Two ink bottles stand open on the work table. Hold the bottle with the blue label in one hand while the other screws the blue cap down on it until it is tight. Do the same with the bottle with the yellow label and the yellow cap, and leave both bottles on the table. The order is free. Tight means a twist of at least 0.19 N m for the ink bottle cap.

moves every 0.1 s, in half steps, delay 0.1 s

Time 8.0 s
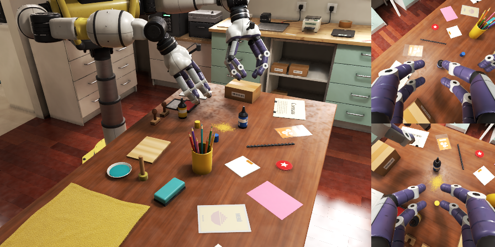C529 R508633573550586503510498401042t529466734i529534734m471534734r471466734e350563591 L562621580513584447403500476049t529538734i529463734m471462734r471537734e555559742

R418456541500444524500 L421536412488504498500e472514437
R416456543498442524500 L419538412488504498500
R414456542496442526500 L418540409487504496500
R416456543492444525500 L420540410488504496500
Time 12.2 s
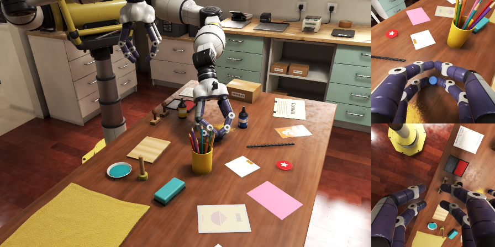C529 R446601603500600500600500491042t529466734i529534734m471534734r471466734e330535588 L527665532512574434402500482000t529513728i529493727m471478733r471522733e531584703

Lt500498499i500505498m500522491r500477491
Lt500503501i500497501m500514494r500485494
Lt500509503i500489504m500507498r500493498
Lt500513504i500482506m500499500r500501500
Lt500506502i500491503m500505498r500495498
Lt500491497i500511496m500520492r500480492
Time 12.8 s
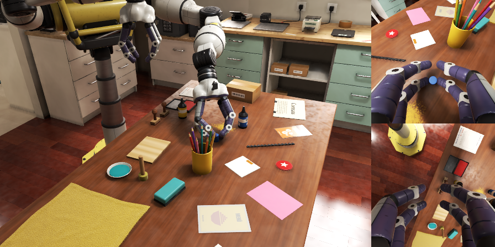C529 R446601603500600500600500491042t529466734i529534734m471534734r471466734e330535588 L527665532512574434402500482020t529525732i529479732m471476733r471524733e531584703

Lt500478491i500530487m500533485r500467485
Lt500480492i500528487m500534485r500466485
Lt500489495i500517492m500533485r500467485
Lt500495498i500508496m500526489r500474489
Lt500501500i500501500m500519493r500481493
Lt500506502i500493502m500511496r500489496
Lt500512504i500485506m500503500r500498500
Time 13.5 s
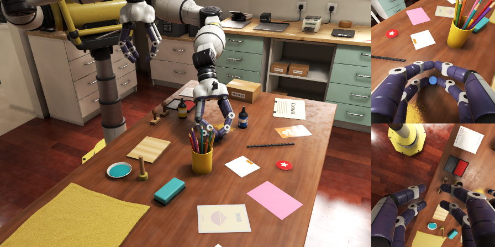C529 R446601603500600500600500491042t529466734i529534734m471534734r471466734e330535588 L527665532512574434402500482000t529514729i529492727m471478733r471522733e531584703

Lt500512504i500483506m500499500r500501500
Lt500499500i500501500m500513496r500487496
Lt500484493i500521490m500527488r500473488
Lt500477491i500531485m500535484r500465484
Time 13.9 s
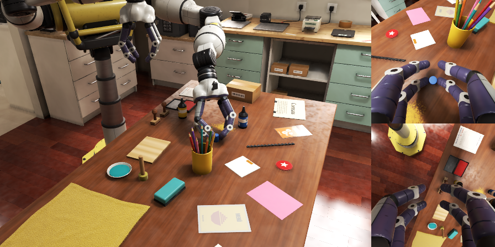C529 R446601603500600500600500491042t529466734i529534734m471534734r471466734e330535588 L527665532512574434402500482015t529522732i529482731m471477733r471523733e531584703

Li500523489
Lt500492496i500512494m500530486r500470486
Lt500498499i500505498m500522491r500477491
Lt500504501i500497501m500515494r500485494
Lt500509504i500489505m500507498r500493498
Lt500513505i500482507m500499501r500501501
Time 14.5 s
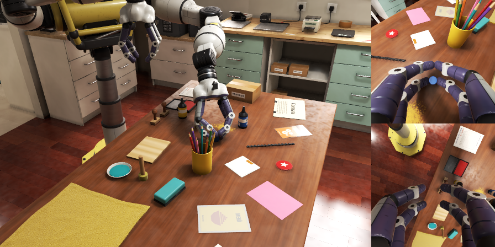C529 R446601603500600500600500491042t529466734i529534734m471534734r471466734e330535588 L527665532512574434402500482000t529514729i529492727m471478733r471522733e531584703

Lt500506502i500490504m500505498r500495498
Lt500491496i500511495m500520492r500480492
Lt500478490i500530485m500534484r500466484
Lt500480492i500529486m500534484r500466484
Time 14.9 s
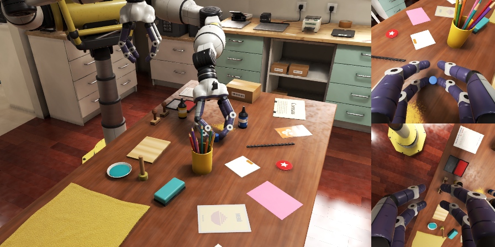C529 R446601603500600500600500491042t529466734i529534734m471534734r471466734e330535588 L527665532512574434402500482015t529522731i529481731m471477733r471523733e531584703

Lt500489495i500517492
Lt500495499i500508497m500526489r500474489
Lt500501501i500501501m500519493r500481493
Lt500507502i500493503m500511496r500489496
Lt500512503i500485505m500503499r500497499
Lt500512504i500483506m500499500r500501500
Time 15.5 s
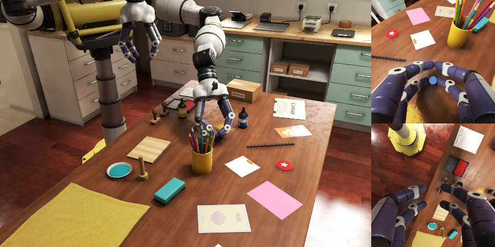C529 R446601603500600500600500491042t529466734i529534734m471534734r471466734e330535588 L527665532512574434402500482007t529519730i529487729m471477733r471523733e531584703

Lt500499500i500501500m500512496r500488496
Lt500484494i500521491m500527489r500473489
Lt500477491i500532485m500535484r500465484
Li500523488
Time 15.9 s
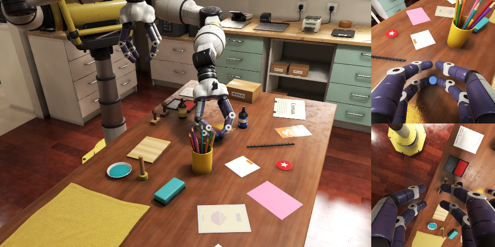C529 R446601603500600500600500491042t529466734i529534734m471534734r471466734e330535588 L527665532512574434402500482000t529513728i529493727m471478733r471522733e531584703

Lt500492496i500512494m500530486r500470486
Lt500498499i500504498m500522491r500477491
Lt500504501i500497501m500515494r500485494
Lt500509504i500489505m500507498r500493498
Lt500513505i500482507m500499501r500501501
Lt500505502i500492503m500507498r500493498
Lt500490496i500513494m500521491r500479491
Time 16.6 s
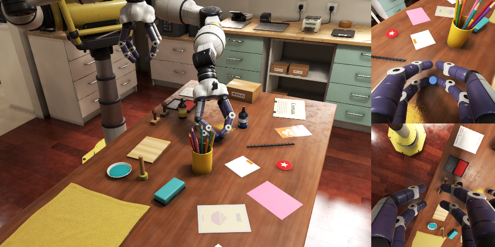C529 R446601603500600500600500491042t529466734i529534734m471534734r471466734e330535588 L527665532512574434402500482013t529522732i529483731m471477734r471523734e531584703

Lt500477490i500531485m500535483r500465483
hold
Lt500490495i500515493m500532485r500468485
Lt500496498i500507497m500525489r500475489
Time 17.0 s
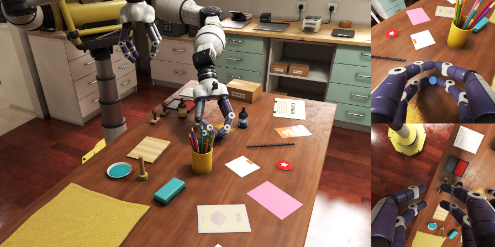C529 R446601603500600500600500491042t529466734i529534734m471534734r471466734e330535588 L527665532512574434402500482000t529513728i529493727m471478733r471522733e531584703

Lt500502501i500499501m500517494r500483494
Lt500508503i500491504m500509497r500491497
Lt500512504i500483506m500501500r500499500
L500498500t500507502i500489504m500505498r500495498
L500484500t500493497i500509496m500520492r500480492
L500466500t500479492i500528487m500533485r500467485
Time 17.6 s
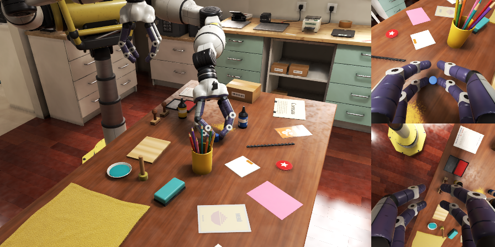C529 R446601603500600500600500491042t529466734i529534734m471534734r471466734e330535588 L527665532512574434402500482018t529524732i529480732m471477733r471523733e531584703

L502442502t500480492i500528487m500534484r500466484
L503426505t500489495i500516492
L509408510500502500500t500495498i500508496m500526489r500474489e514448511
L513396516502504500500t500501500i500501500m500519493r500481493
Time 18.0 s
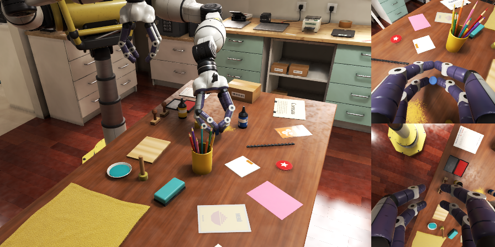C529 R446601603500600500600500491042t529466734i529534734m471534734r471466734e330535588 L528652533512574434402500482000t529513728i529493727m471478733r471522733e533576705

L520390528502506500500t500507502i500493503m500511496r500489496
L526398539502508502500t500512504i500485506m500503499r500497499
L541418556502510502500t500512504i500483506m500499500r500501500
L555444574502514502500t500499500i500501500m500513496r500487496
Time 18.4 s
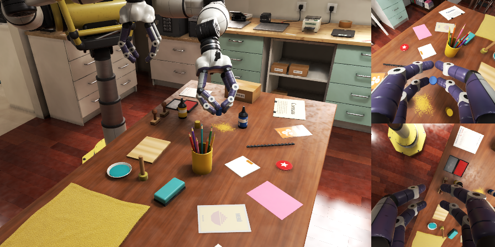C529 R446601603501600500600500491042t529466734i529534734m471534734r471466734e330535588 L532631539510574433401501486013t529522731i529483731m471477733r471523733e540566714

L564472588502518500500t500484494i500521491m500527489r500473489
L569490595502520502500t500477490i500531485m500535484r500465484
L569500597502520502500t500484493i500523489
R500500500500500502500 L567504596502520502500t500492496i500512494m500530486r500470486e550514600
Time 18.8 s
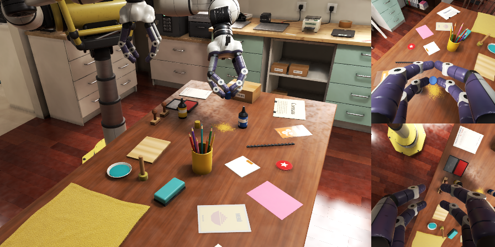C529 R446601603501600500600499491042t529466734i529534734m471534734r471466734e330535588 L542625555504574433400501496000t529513728i529493727m471478733r471522733e550566729

L567506596502520502500t500498499i500504498m500522490r500477490
L568508592501518504500t500503501i500496501m500515494r500485494
L559520581504516503500t500509504i500488505m500507498r500493498
R500500498 L550530567504514503500t500513505i500482507m500499501r500501501
